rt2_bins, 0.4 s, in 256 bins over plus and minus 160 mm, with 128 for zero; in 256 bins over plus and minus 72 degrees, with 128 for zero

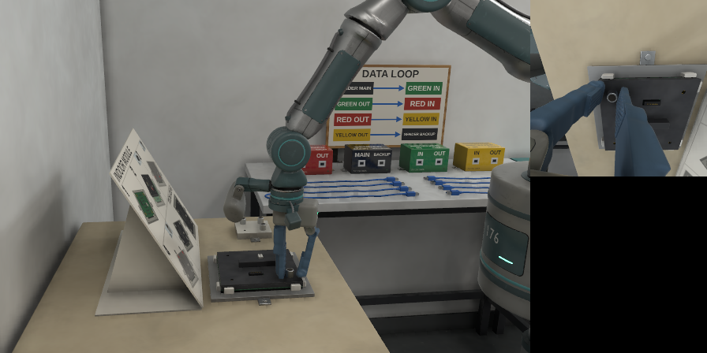R 618 -15 38, 0 0 -100, 94 -33 0, 23. Base. Camera 822 932 498, -16 -95 -27, -99 16 2

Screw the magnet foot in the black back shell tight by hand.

0 127 136 128 127 128 216 188 128 128 128
